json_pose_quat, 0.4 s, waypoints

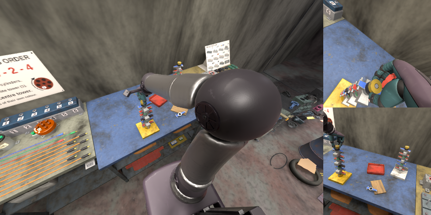R 505 71 1149, 0 -1 -100, 99 15 -1, 25, tips 15 26 124, 23 66 125, 6 65 125, -10 42 57, -22 41 51. Base. Head -19 48. Camera 17 128 1638, 63 -22 -75, -33 -94 0
{"arm": {"position": [0.505, 0.071, 1.149], "rotation": [0.002, 0.650, 0.760, -0.005], "gripper": 0.025, "thumb": [0.015, 0.026, 0.124], "index": [0.023, 0.066, 0.125], "middle": [0.006, 0.065, 0.125], "ring": [-0.010, 0.042, 0.057], "little": [-0.022, 0.041, 0.051]}, "base": [0.000, 0.000, 0.000], "head": [-0.340, 0.843]}

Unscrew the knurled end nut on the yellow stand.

{"arm": {"position": [0.505, 0.071, 1.150], "rotation": [0.000, 0.399, 0.917, -0.002], "gripper": 0.011, "thumb": [0.016, 0.045, 0.118], "index": [0.022, 0.054, 0.122], "middle": [0.005, 0.055, 0.121], "ring": [-0.010, 0.041, 0.057], "little": [-0.021, 0.041, 0.052]}, "head": [-0.338, 0.843]}
